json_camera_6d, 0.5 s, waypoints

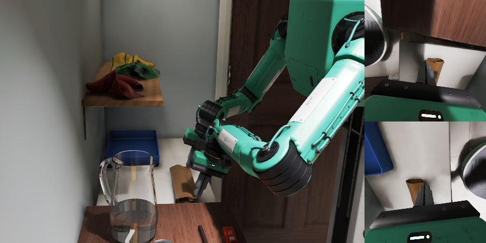R 28 155 1466, -36 90 25, 93 32 20, 2. L 50 221 1260, -36 90 24, -93 -32 -20, 2. Base. Camera 618, 2 -96 -30
{"right": {"position": [0.028, 0.155, 1.466], "rotation": [-0.096, -0.300, 0.949, 0.927, 0.319, 0.195], "gripper": 0.002}, "left": {"position": [0.050, 0.221, 1.260], "rotation": [0.106, 0.295, -0.950, -0.925, -0.320, -0.203], "gripper": 0.002}, "base": [0.000, 0.000, 0.000]}

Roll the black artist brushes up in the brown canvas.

{"right": {"position": [0.031, 0.160, 1.467], "rotation": [-0.096, -0.300, 0.949, 0.922, 0.333, 0.199], "gripper": 0.003}, "left": {"position": [0.054, 0.225, 1.261], "rotation": [0.106, 0.294, -0.950, -0.920, -0.334, -0.206], "gripper": 0.004}, "base": [0.000, 0.000, 0.000]}
